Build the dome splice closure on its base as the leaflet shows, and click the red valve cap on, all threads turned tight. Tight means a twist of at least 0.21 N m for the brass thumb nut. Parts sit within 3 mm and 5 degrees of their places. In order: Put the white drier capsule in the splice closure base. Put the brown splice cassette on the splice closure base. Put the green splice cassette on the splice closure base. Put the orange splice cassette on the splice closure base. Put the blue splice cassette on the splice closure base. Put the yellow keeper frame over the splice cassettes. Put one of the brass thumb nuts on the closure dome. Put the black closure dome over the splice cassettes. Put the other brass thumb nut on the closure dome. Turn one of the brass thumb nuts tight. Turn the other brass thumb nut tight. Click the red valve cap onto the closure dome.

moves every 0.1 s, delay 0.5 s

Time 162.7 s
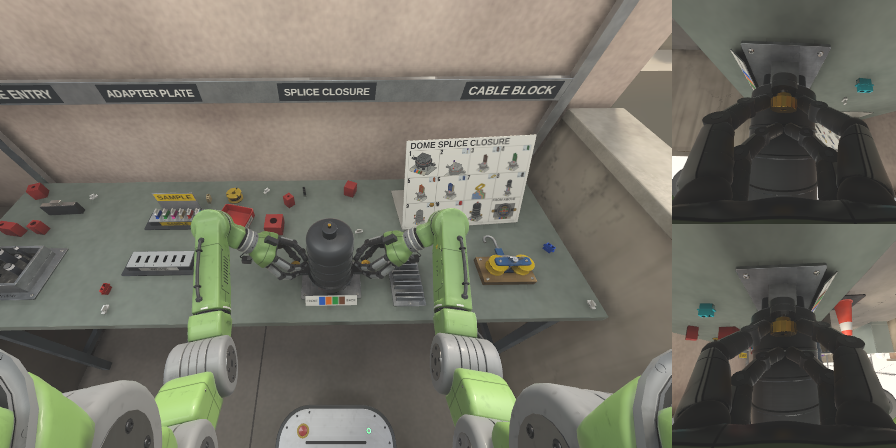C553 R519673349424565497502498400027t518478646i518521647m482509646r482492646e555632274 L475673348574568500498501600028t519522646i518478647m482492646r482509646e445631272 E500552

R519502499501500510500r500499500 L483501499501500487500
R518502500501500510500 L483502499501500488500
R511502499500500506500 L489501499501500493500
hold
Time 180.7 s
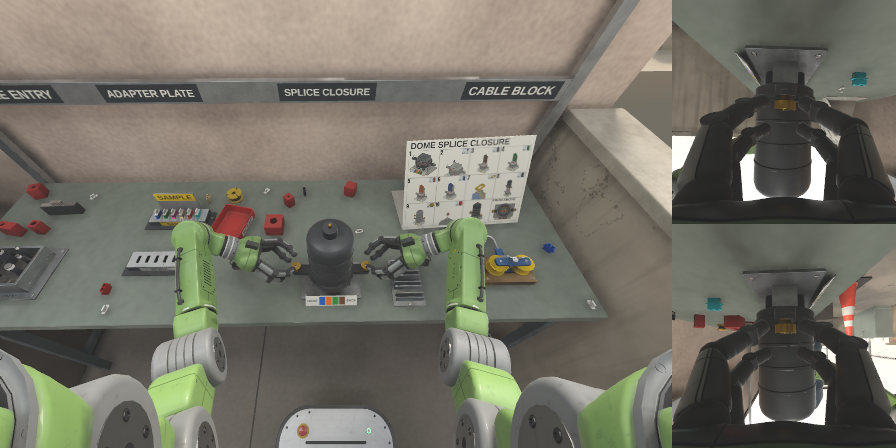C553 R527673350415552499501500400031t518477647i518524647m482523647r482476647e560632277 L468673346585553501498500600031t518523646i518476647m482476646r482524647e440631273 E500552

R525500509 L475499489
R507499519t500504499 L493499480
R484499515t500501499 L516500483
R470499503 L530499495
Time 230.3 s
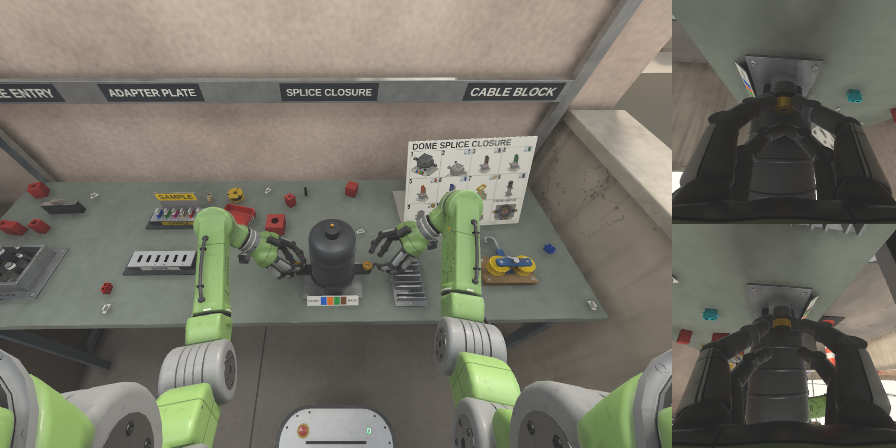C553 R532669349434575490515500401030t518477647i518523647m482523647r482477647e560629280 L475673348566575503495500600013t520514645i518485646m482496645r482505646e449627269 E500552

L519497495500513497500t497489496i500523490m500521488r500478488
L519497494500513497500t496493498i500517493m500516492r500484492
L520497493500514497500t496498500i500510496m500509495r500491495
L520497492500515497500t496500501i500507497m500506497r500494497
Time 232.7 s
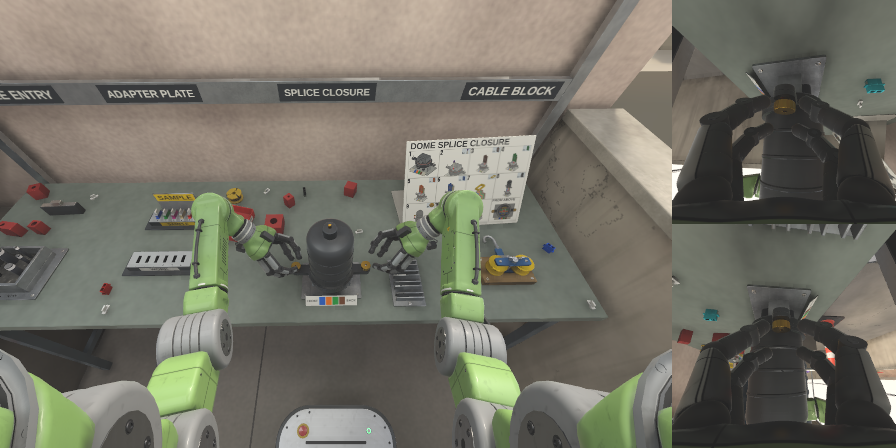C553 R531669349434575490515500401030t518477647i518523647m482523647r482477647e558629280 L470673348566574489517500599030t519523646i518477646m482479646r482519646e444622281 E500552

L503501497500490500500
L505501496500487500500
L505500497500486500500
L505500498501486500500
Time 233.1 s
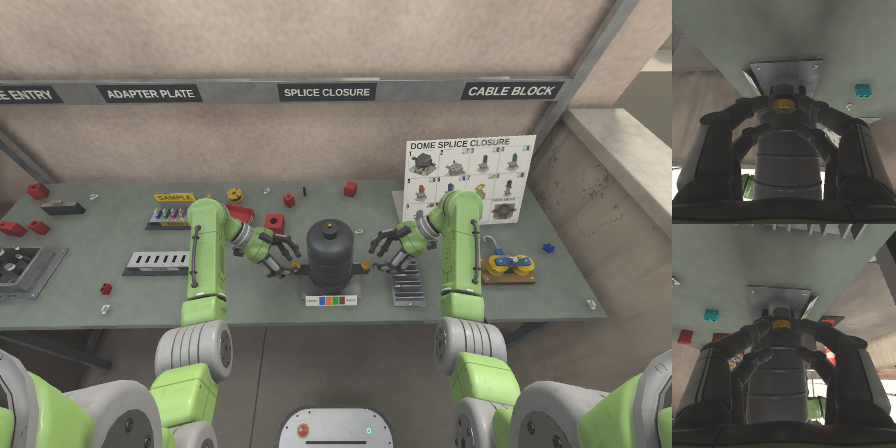C553 R531669349434575490515500401030t518477647i518523647m482523647r482477647e558629280 L469673348567574494509500600030t519523646i518477646m482477646r482522646e444624276 E500552

L505500499501487500500
L504500499500489500500
L503500499500492500500
L502500499500496500500
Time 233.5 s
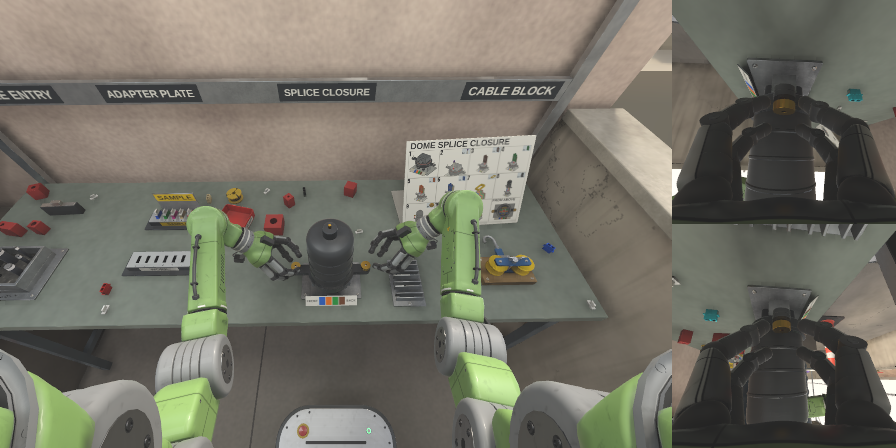C553 R531669349434575490515500401030t518477647i518523647m482523647r482477647e558629280 L471673348567574504494500600030t519523646i518477646m482477646r482522646e445626271 E500552

hold
hold
hold
Lt500496500i500504500m500504500r500496500
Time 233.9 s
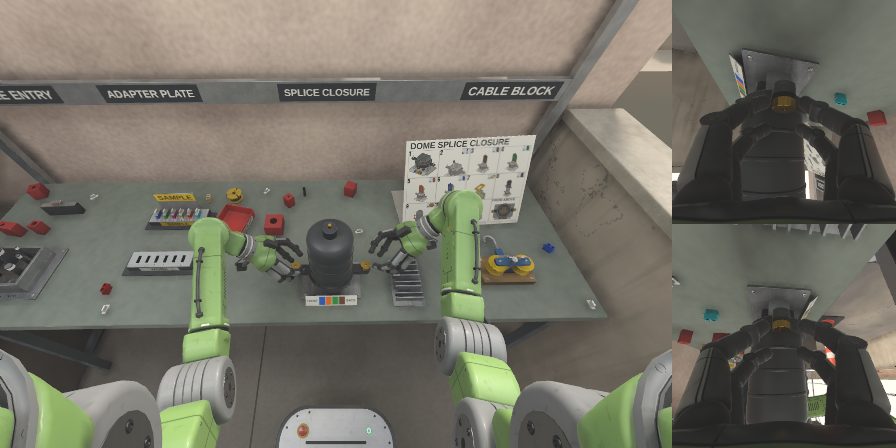C553 R531669349434575490515500401030t518477647i518523647m482523647r482477647e558629280 L472673348565575515477500597030t519523646i518477646m482477646r482522646e447629263 E500552

hold
L501499499t500496500r500496500
Lt500496500i500504500m500504500r500496500
Lt500501500i500499500m500504500r500496500
Lr500496500
Li500499500m500504500r500496500
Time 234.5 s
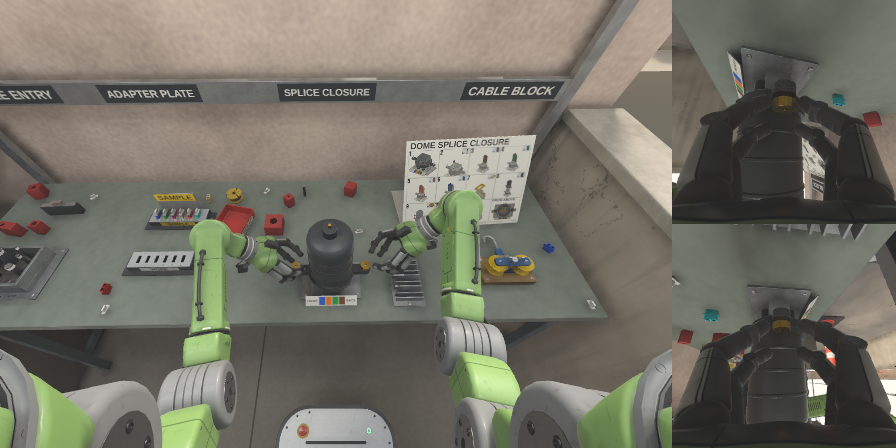C553 R531669349434575490515500401030t518477647i518523647m482523647r482477647e558629280 L473673348564575517475500597026t519521646i518479646m482479646r482521646e448629262 E500552

Lm500504500r500496500
Lr500496500
Lm500504500r500496500
Lm500504500r500496500
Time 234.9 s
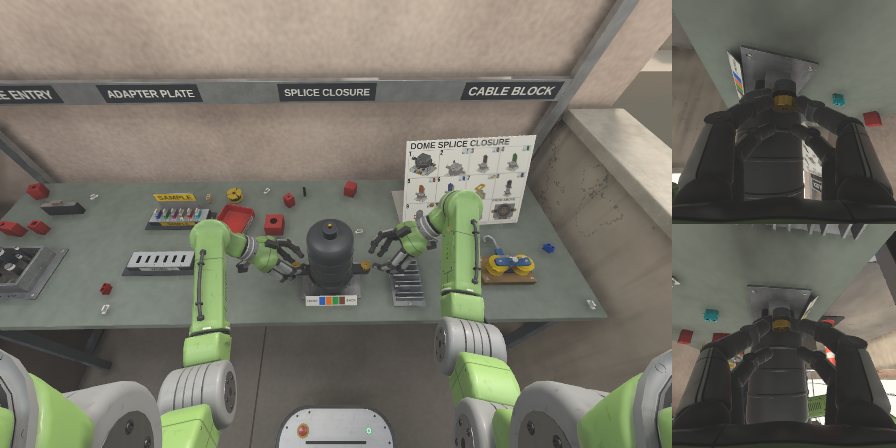C553 R531669349434575490515500401030t518477647i518523647m482523647r482477647e558629280 L473673348564575517475500597024t519520647i518480646m482483646r482516646e448629262 E500552

Lm500504500r500496500
Lm500504500r500495500
Lm500504500r500495500
Lm500504500
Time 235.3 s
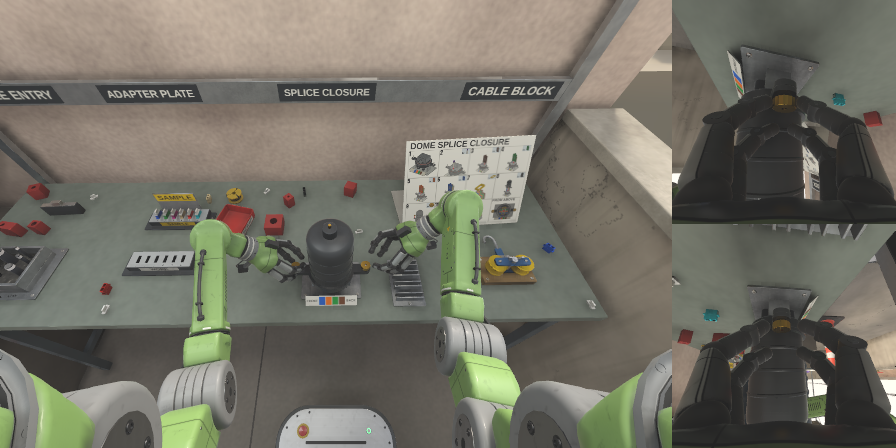C553 R531669349434575490515500401030t518477647i518523647m482523647r482477647e558629280 L473673348564575517475500597025t519521646i518479646m482487646r482512646e448629262 E500552

Lt500496499i500506499m500505498r500495498
Lt500486495i500520492m500519490r500481489
Lt500477490i500532484m500530480r500469479
Lt500482493i500526488m500526485r500474484
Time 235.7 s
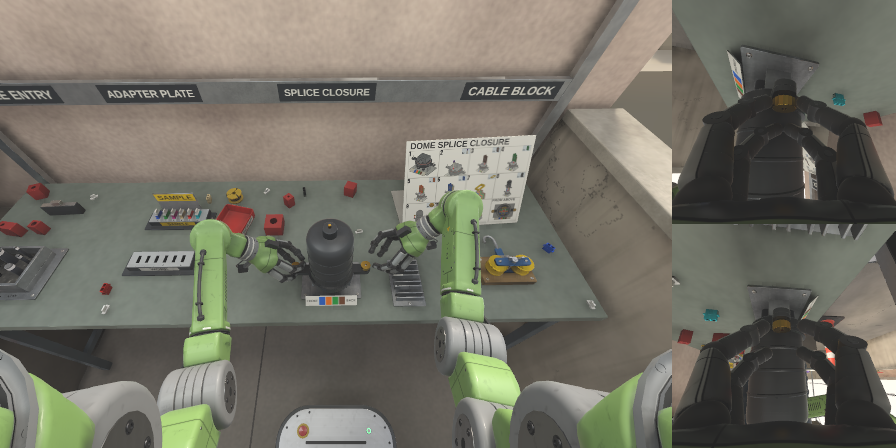C553 R531669349434575490515500401030t518477647i518523647m482523647r482477647e558629280 L473673348564575517475500597025t519521646i518479646m482492646r482507647e448629262 E500552

Li500524489m500524486r500476485
L501499500t500482492i500526488m500527484r500473483
Lt500480490i500529485m500530481r500470480
Lt499478489i500532483m500533478r500467477
hold
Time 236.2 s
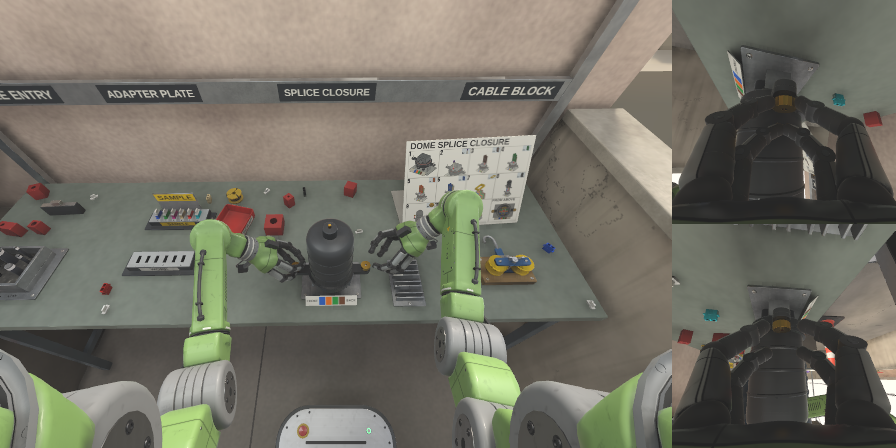C553 R531669349434575490515500401030t518477647i518523647m482523647r482477647e558629280 L473674348564575517475500597018t519518645i518483645m482494645r482504645e448629262 E500552

Li500532483
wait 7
L503499500501502499500
L504498500501505499500
L504498500500509500500
L505498501500511500500
L505498500501510499500
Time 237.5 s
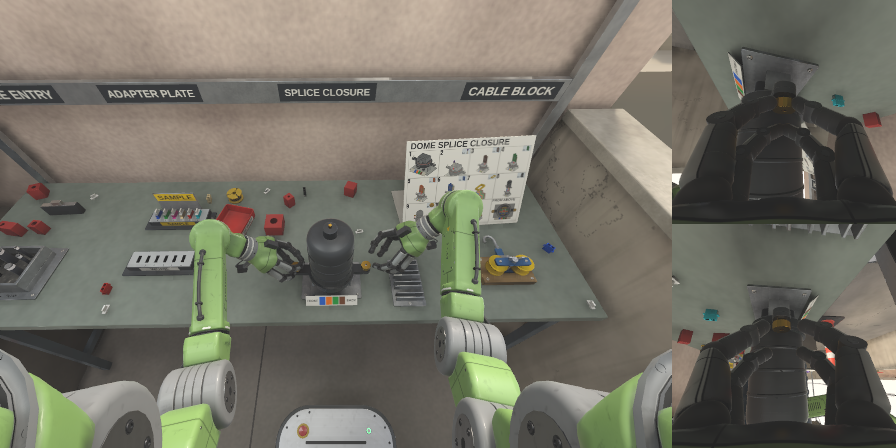C553 R531669349434575490515500401030t518477647i518523647m482523647r482477647e558629280 L473674348564575517475500597015t518515645i518484645m482495645r482504645e448629262 E500552

hold
hold
Lt499481491i500533481
L505498500
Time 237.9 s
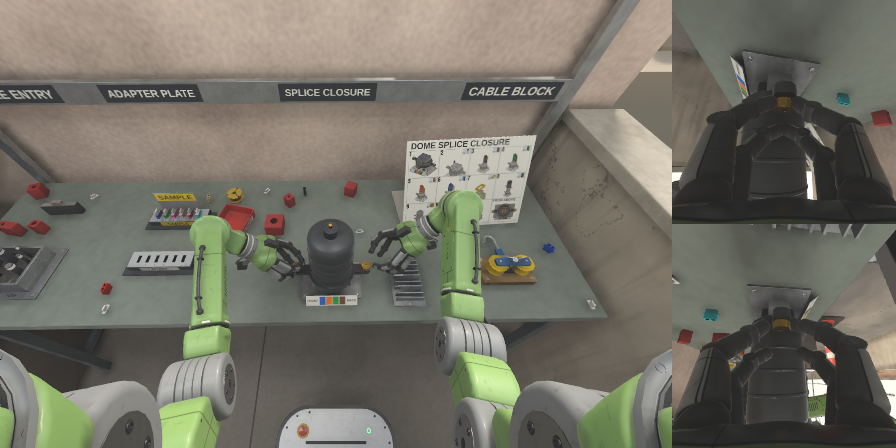C553 R531669349434575490515500401030t518477647i518523647m482523647r482477647e558629280 L473674348565575511483500599014t519515644i518484645m482495645r482504645e448628265 E500552

L507498500500501500500
L511498500500502500500
L512497500500505499500
L512497500501509498500t499480490i500533482
L512497500501512498500
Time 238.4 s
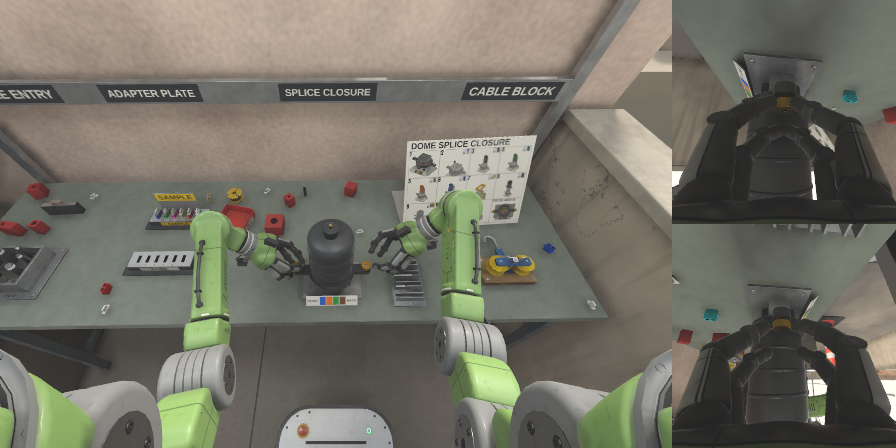C553 R531669349434575490515500401030t518477647i518523647m482523647r482477647e558629280 L473674348566575507489500599014t519514644i518484645m482495645r482504645e447628267 E500552

L513497499500513499500
L513497499500510499500
Lt498485494i500527486m500528483r500471482
Lt498490497i500521491m500522488r500477487
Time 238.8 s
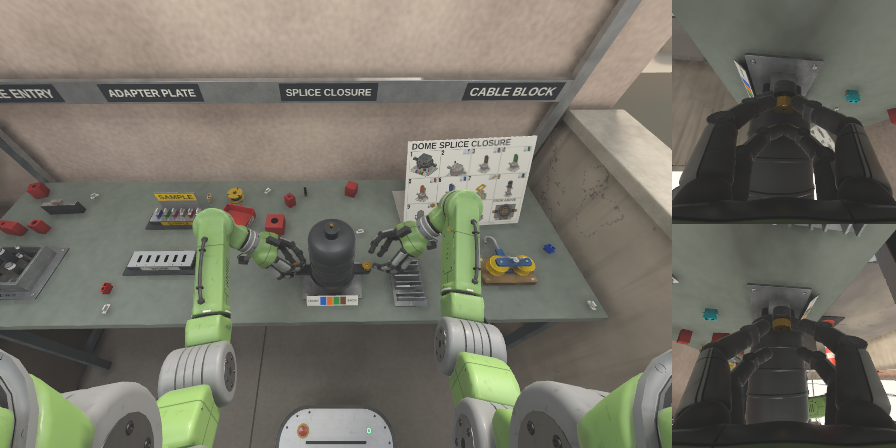C553 R532669349434575490515500401030t518477647i518523647m482523647r482477647e559629280 L474673348566575504493501600014t520514644i518484645m482495645r482504645e448627269 E500552

Lt498494499i500515494m500517492r500483491
Lt498498500i500509497m500510495r500489495
L514498498501504497500t498500501i500505499m500507497r500493497
L514498497500508497500
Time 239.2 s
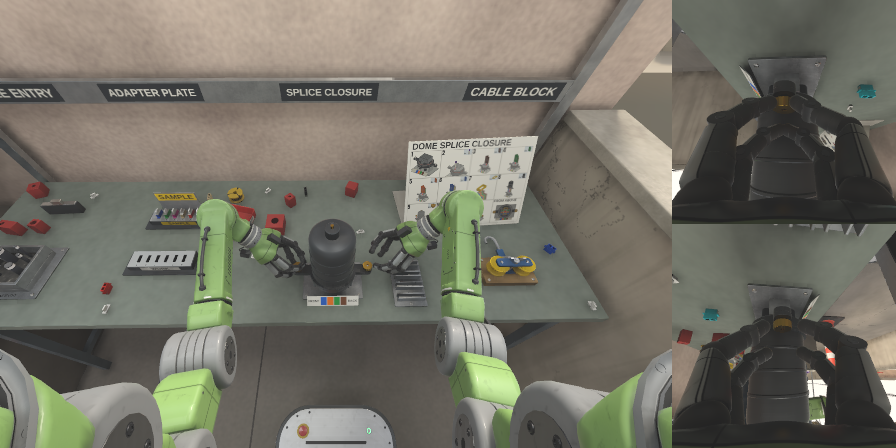C553 R532669349434575490515500401030t518477647i518523647m482523647r482477647e560629279 L475673347565576494508501600012t520513643i518484645m482495645r482504645e448625274 E500552

L514498497500511498500
L509499497500513499500t499493498i500510497m500509496r500490496
L506499497500513499500t499492497i500512496m500511495r500490495
L506499497500512499500t500491497i500513496m500513495r500489496
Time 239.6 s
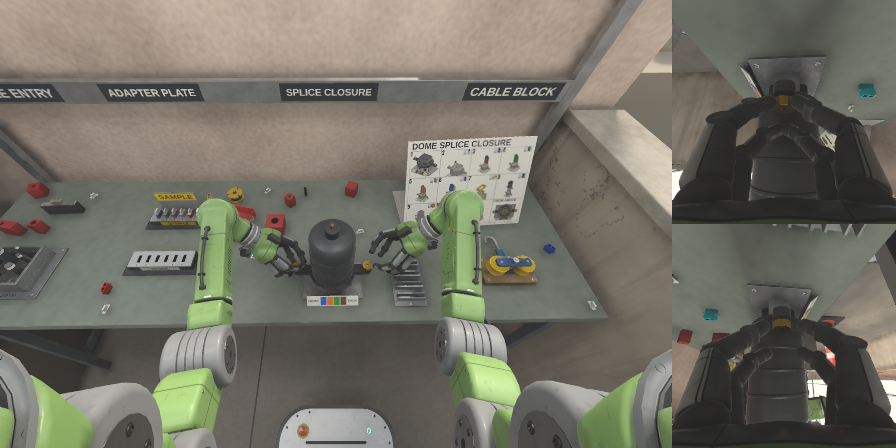C553 R532669349434575490515500401030t518477647i518523647m482523647r482477647e560629280 L475673348565576494508501600015t521515644i518483645m482494646r482505646e448624275 E500552

L507499496500512499500t500490497i500514495m500514494r500488495
L506499495500513500500t500490496i499516494m500515493r500486494
L506499496500510500500t500489496i499516494m500517492r500486493
L505499497500505500500t500488495i499516494m500518491r500484492
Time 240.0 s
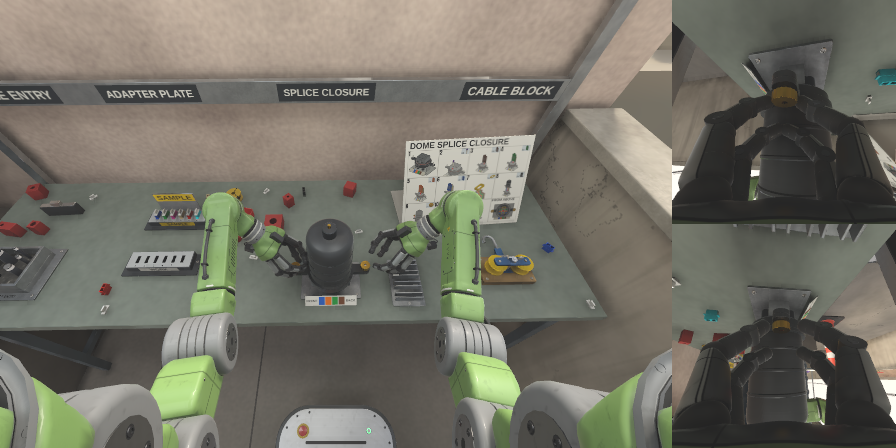C553 R531669349434575490515500401030t518477647i518523647m482523647r482477647e558629280 L476673347564575484524500597022t519519646i518481646m482493646r482504645e446623279 E500552

Lt500487495i499518493m500520490r500483491
Li499519492m500521489r500482490
Lt500486495i499520492m500522489r500481490
L500499499t500493497i499510496m500512495r500490495
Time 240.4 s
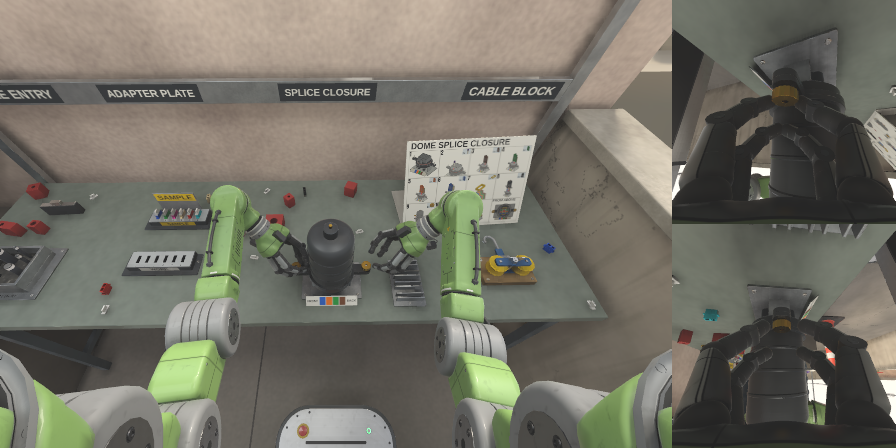C553 R531669349434575490515500401030t518477647i518523647m482523647r482477647e558629279 L477673346561575473540500592020t519518646i518482646m482493646r482503645e447620285 E500552

L493500503t500499500i500499500m500500501r500500501
L488501505500499501500t500501500i500499500m500499500r500501500
L485501506500497501500t500502500i500499500m500498500r500501500
L486500504500494500500t500501499i500500499m500498499r500501499
L490499502501491500500t500502499i500499499m500498499r500502499
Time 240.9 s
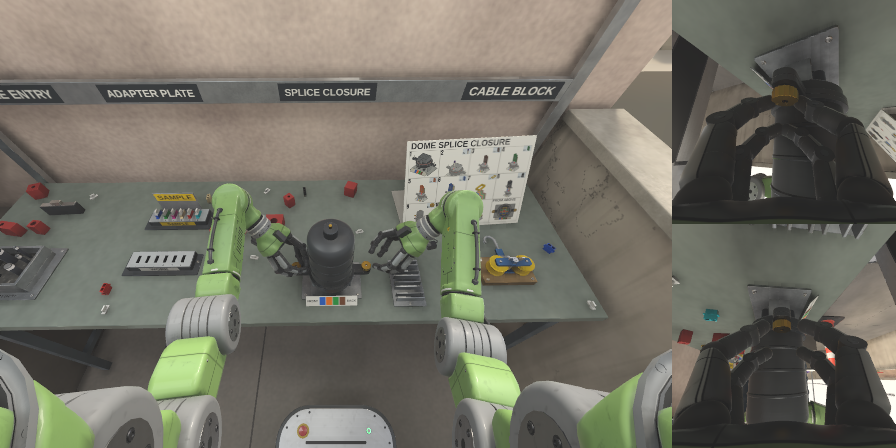C553 R531669349434575490515500401030t518477647i518523647m482523647r482477647e558629279 L477673346561574472542500591019t519518646i518483646m482493646r482503645e447619286 E500552

L495499499501488500500t500505500i500495500m500490500r500511500
L498499497500486500500i500496501m500487500r500516501
L498498496500485500500t500502501i500499501r500515501
L497498497500485500500t500499501
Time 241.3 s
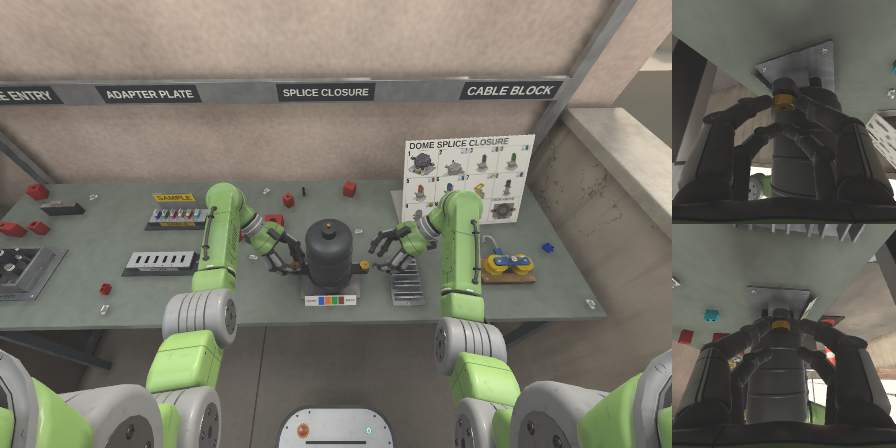C553 R531669349434574490515500401030t518477647i518523647m482523647r482477647e557629280 L472673348561574473539500592024t519520646i518480646m482491647r482505646e444618289 E500552

L498498498500488500500i500501500
hold
hold
L500500499
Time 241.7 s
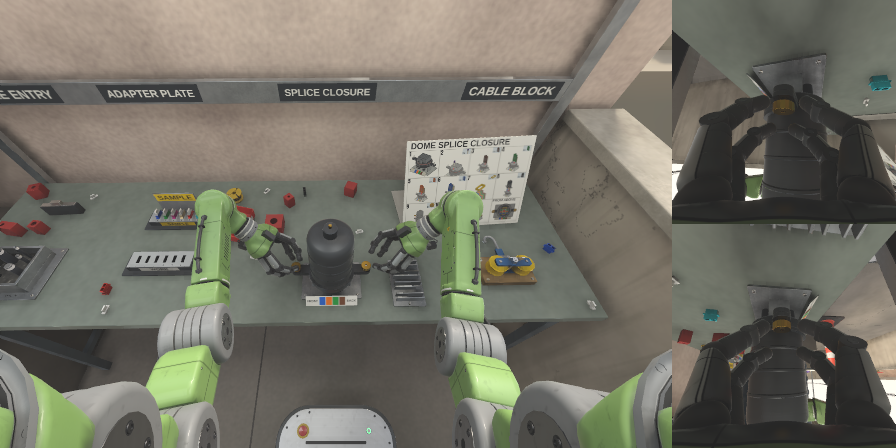C553 R531669349434575490515500401030t518477647i518523647m482523647r482477647e558629280 L470673348565574485522500598032t519524646i518476646m482481647r482516646e444621283 E500552

hold
hold
hold
L500499498
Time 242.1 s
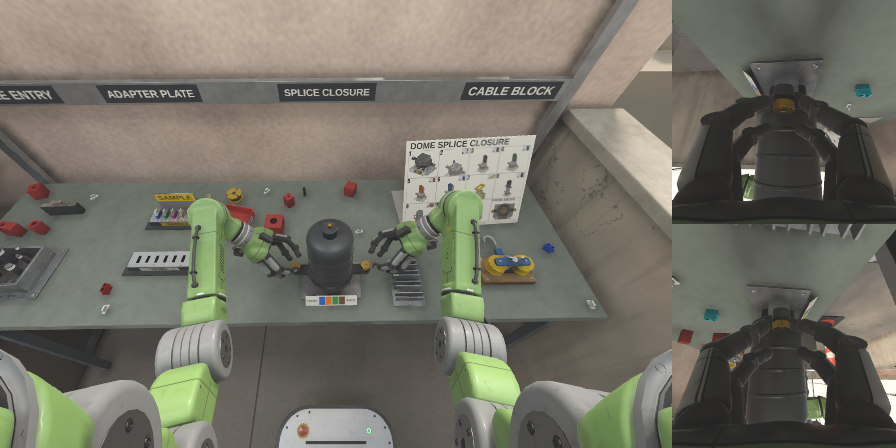C553 R531669349434575490515500401030t518477647i518523647m482523647r482477647e558629280 L469673348567574494509500600030t519523647i518477647m482477647r482523647e444624276 E500552

hold
hold
hold
R503491501499508499500 L495495500500500498500t499501500i500499500m500499500r500501500
R506482504498516498500 L489490501500498496500
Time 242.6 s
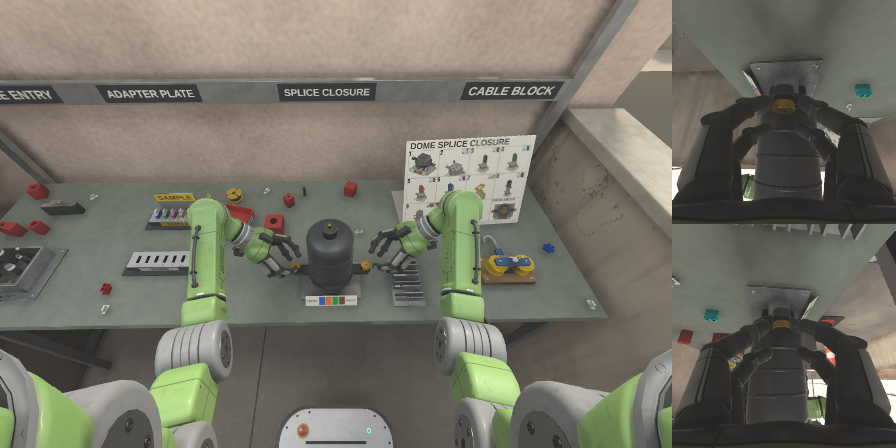C553 R531669349434575490515500401030t518477647i518523647m482523647r482477647e558629280 L469673348567574494509500600030t519523647i518477647m482477647r482523647e444624276 E500552

R508473507498524498500 L485480503499491496500
R510468508498529497500 L484472505498483498500
R511465509498532497500 L487466507497476501500
R511464509497533497500e498501489 L492465508496472503500
R511464510497533497500 L495465510496470504500
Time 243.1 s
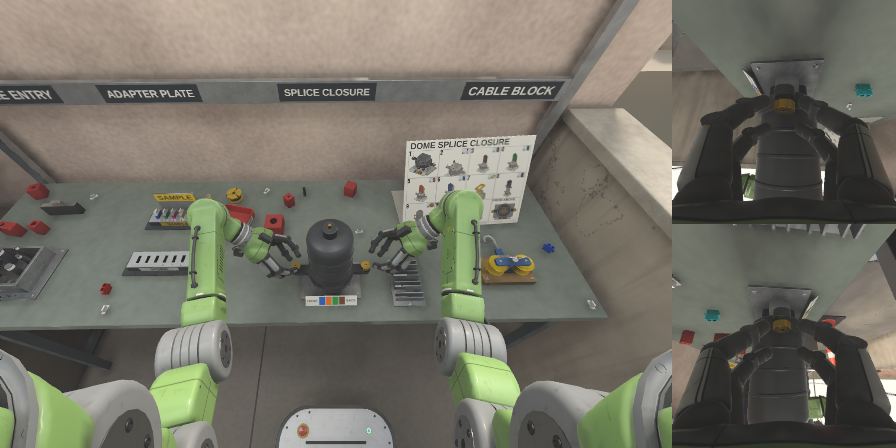C553 R531667349434575492511499401030t518477647i518523647m482523647r482477647e558629279 L469672348567574494509500600030t519523647i518477647m482477647r482523647e443623276 E500552

R511465511497532497500 L495466511496469504500
R511465511497532497500 L495466511496469504500
R510465510497533496500 L495466510496469504500
R509465510497533496500 L495465510496469504500
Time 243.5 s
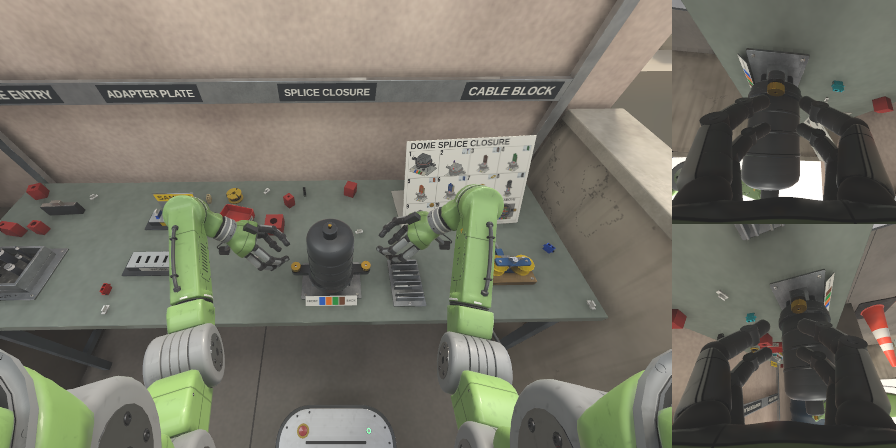C553 R536655354439578515471496404030t518477647i518523647m482523647r482477647e558629272 L463662351569572508486502599032t518524647i518476647m482476647r482524647e442621272 E500552

R510464511497533497500 L495464510496469504500
R510464511498532497500 L495465511496470505500
R510466511498532496500 L495466511496470505500e507490512
R508471509498527497500e494488510 L495466511496469504500e508491518
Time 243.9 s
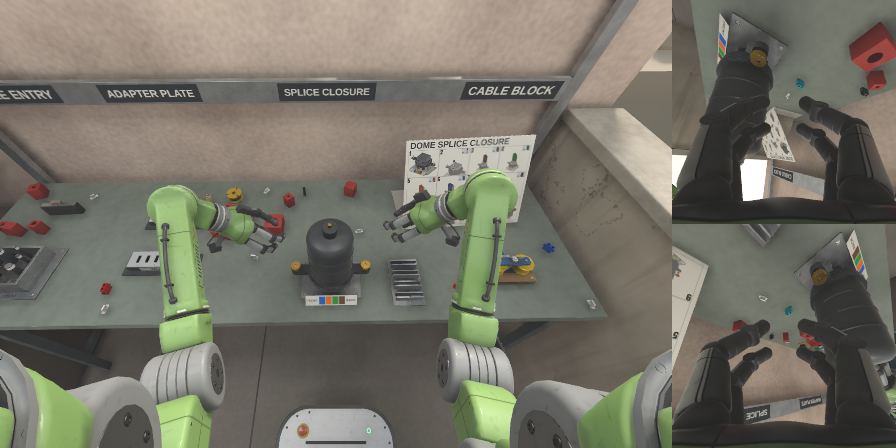C553 R541640360456582538430495429030t518477647i518523647m482523647r482477647e556627270 L460647357555577532444506583032t518524647i518476647m482476647r482524647e445619265 E500552

R506478507498520498500e495493509 L496466511497469504500e509488523
R503488503498511499500e497495509 L497471509497474504500e509487523
R501495501499504499500e497495505 L498478506498481503500e508490520
Re500497500 L499488503499490501500e504497510
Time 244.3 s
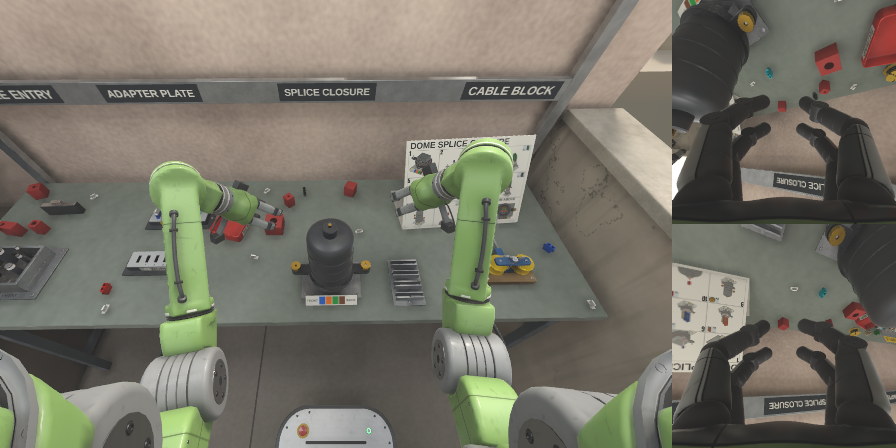C553 R546625365482585549405497470030t518477647i518523647m482523647r482477647e553620275 L457632362532582547413505550032t518524647i518476647m482476647r482524647e448615264 E500552

R500499498 L499495500500496500500
hold
hold
hold
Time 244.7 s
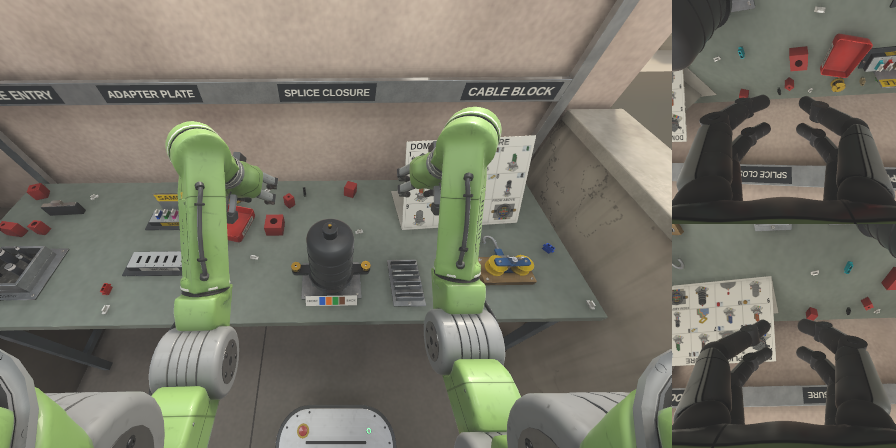C553 R549617368500587550400500500030t518477647i518523647m482523647r482477647e550615280 L454620367506586551400501509032t518524647i518476647m482476647r482524647e451611272 E500552

hold
R499500500
R498500500 L500500500
R497500500
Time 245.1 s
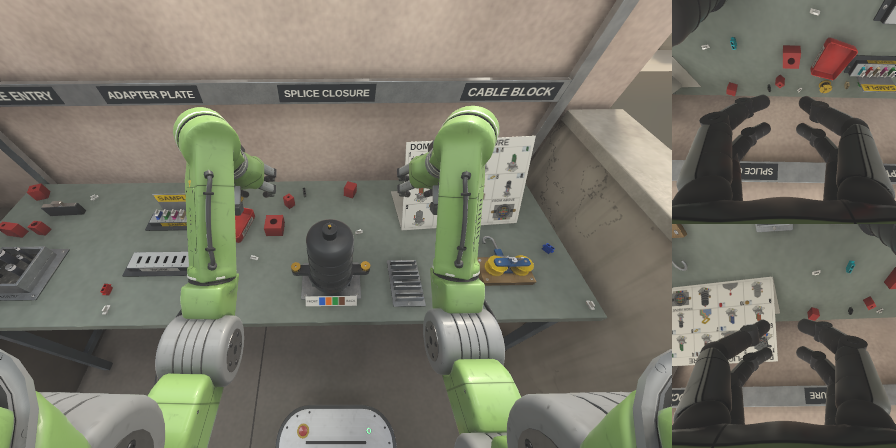C553 R549617368500587550400500500030t518477647i518523647m482523647r482477647e550615280 L453617368500586550400500499032t518524647i518476647m482476647r482524647e452610275 E500552

R498500500 L500500499
hold
hold
hold
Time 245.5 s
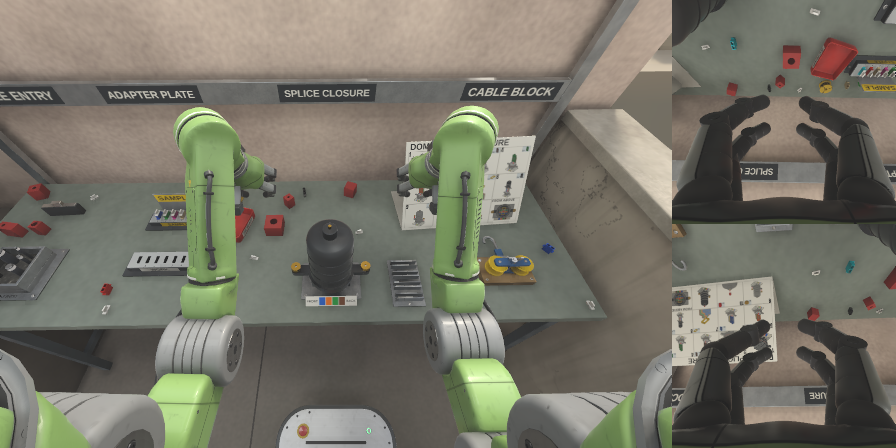C553 R549617368500587550400500500030t518477647i518523647m482523647r482477647e550615280 L453617368500586550400500499032t518524647i518476647m482476647r482524647e452610275 E500552

B497502500
B487507501
B474515503
L497497494500500500500 B462523505
B456527505
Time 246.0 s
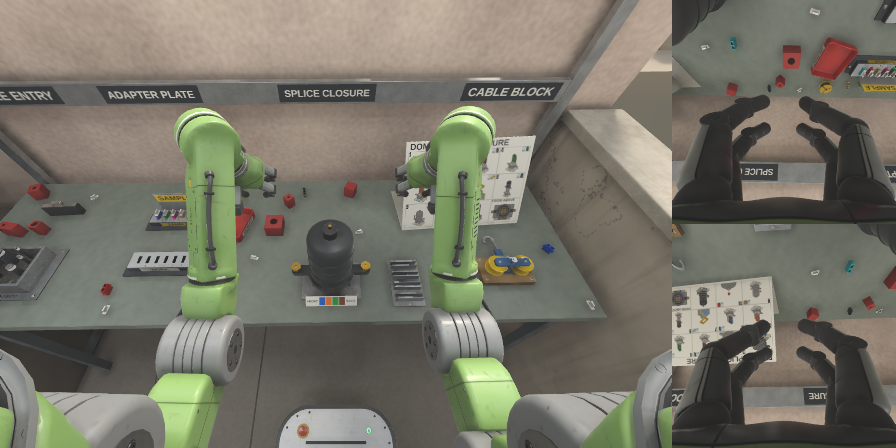C553 R548617369500587550400500500030t518477647i518523647m482523647r482477647e549615280 L453617368500586550400500499032t518524647i518476647m482476647r482524647e452610275 E500552

B456526505
B464521504
B477513502
hold
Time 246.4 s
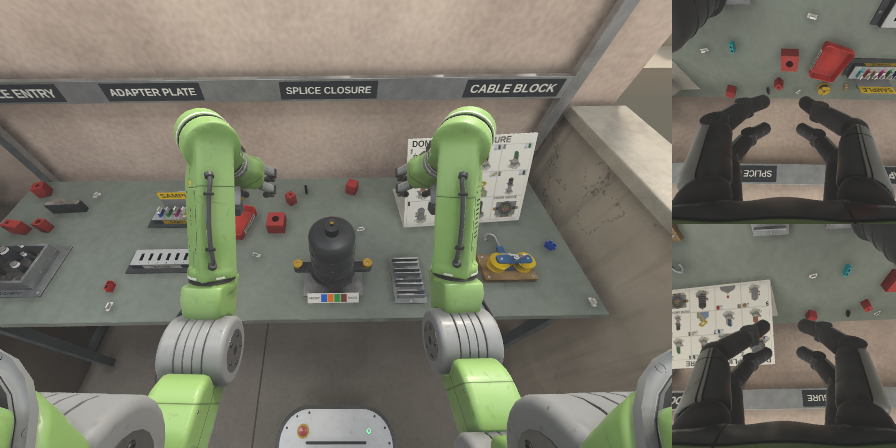C553 R547618367500587549400500500030t518477647i518523647m482523647r482477647e548614277 L453618367499587550400500499032t518524647i518476647m482476647r482524647e450610272 E500552

hold
hold
hold
hold
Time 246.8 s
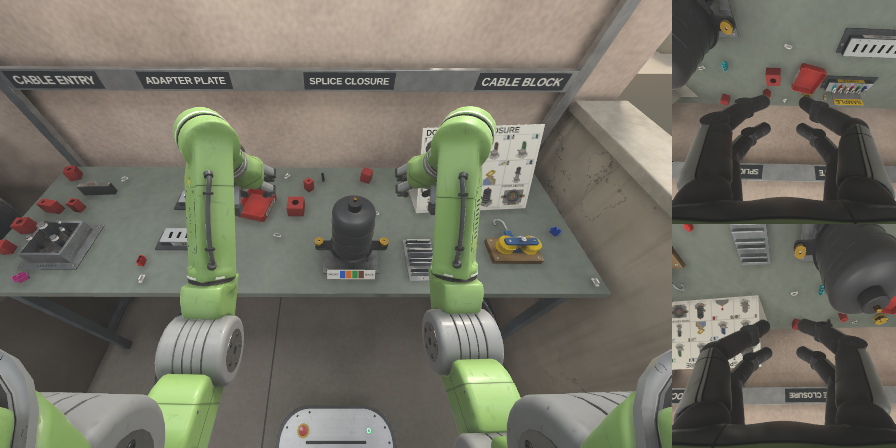C552 R549616369501586551400501500030t518477647i518523647m482523647r482477647e552615283 L454616369500586551400500499032t518524647i518476647m482476647r482524647e454610278 E500552

hold
hold
hold
L502502503
